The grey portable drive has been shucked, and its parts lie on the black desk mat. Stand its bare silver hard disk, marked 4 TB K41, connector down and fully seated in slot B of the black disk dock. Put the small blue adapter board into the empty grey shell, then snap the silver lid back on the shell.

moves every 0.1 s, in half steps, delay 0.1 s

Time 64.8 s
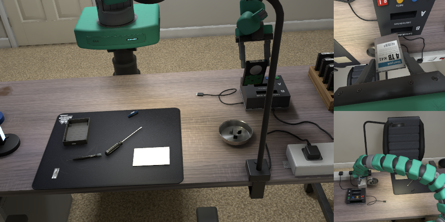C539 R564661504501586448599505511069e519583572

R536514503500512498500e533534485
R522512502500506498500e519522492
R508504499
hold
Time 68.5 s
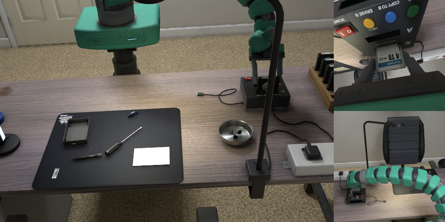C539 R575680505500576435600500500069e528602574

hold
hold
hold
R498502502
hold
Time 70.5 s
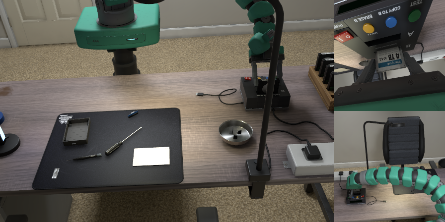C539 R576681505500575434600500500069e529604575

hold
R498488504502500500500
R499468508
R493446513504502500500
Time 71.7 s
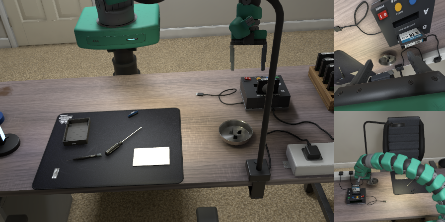C539 R555666508496591460599497484088e518579571

R405504498530522495460
R397510497526522496460
R395514495522524496460
R395518491516524497480
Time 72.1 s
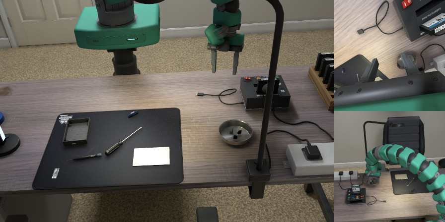C539 R535668507496598481595498468048e505572560

R395524491510522497500
R395530491508522499500
R395530491506522499500
R395530489506522499500
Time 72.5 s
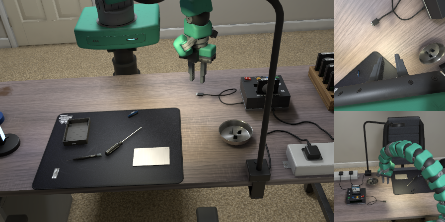C539 R512674505497600491588498452028e491570552

R397528487504522498500
R395530491504522498500
R395528493504522500500
R399528488504520500500
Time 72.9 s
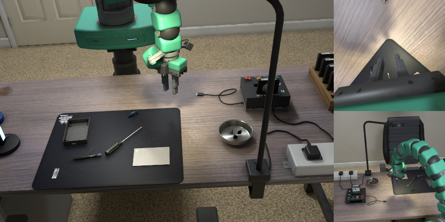C539 R489681502498600496579499438028e475572544

R401530488504520498500
R409528492504518498500
R425524494502512500500
R443518495500508502500
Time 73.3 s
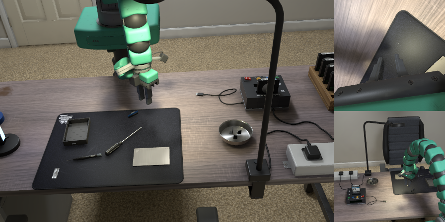C539 R468688500500600499569499427028e458575537

R459514495500506502500
R476508498
R490502499
R498498500500500500500
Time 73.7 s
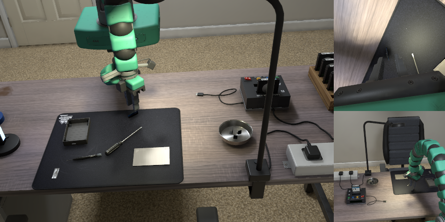C539 R458692499500600500565500424028e452578535

hold
hold
R498512504500504500500
R497526506500506500500
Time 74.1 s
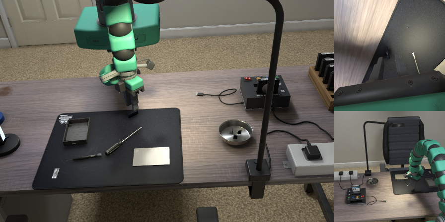C539 R458692498500600500565500424028e452578534

R497532506500504500500
R496528504500502500500
R498522502
R500514500498502500500
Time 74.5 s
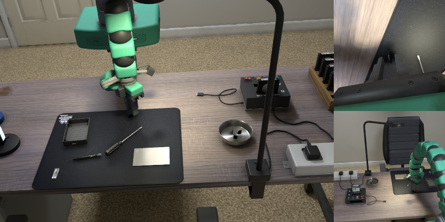C539 R457699500500600501563501422028e451583532

hold
R500498500
R500498500500500500472
hold
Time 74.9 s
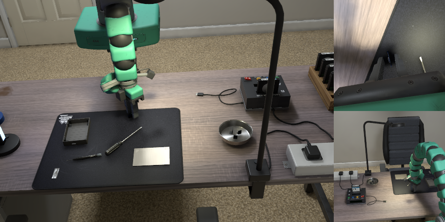C539 R457701499500600500562500422028e452584532

hold
R500496502
hold
hold
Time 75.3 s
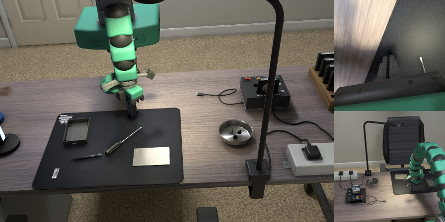C539 R457701499500600500562500422004e452585532

hold
hold
hold
R502496500
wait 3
